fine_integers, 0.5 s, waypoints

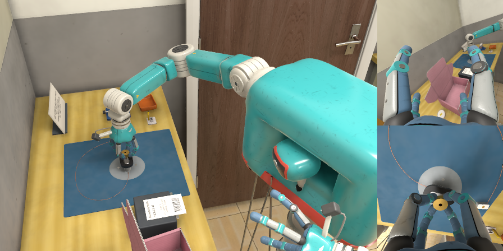R 322 -534 68, 0 0 -100, -80 -60 1, 22, tips 0 -17 123, 18 0 123, 0 18 123, -18 0 123. L 370 117 382, 38 -92 -7, -83 -38 42, 126, tips 0 73 123, 73 0 123, 0 -73 123, -73 0 123. Base. Camera 752 407 996, -46 -63 -62, -80 59 0
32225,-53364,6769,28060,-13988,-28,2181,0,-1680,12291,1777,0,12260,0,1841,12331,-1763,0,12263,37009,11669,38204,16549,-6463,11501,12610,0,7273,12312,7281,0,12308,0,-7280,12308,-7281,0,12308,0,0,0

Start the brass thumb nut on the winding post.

32222,-53286,5515,28065,-13988,-23,682,0,-473,11680,180,0,11437,0,16,11395,-158,0,11431,36997,11671,38207,16546,-6466,11505,12610,0,7274,12311,7282,0,12307,0,-7282,12307,-7282,0,12307,-8,0,0
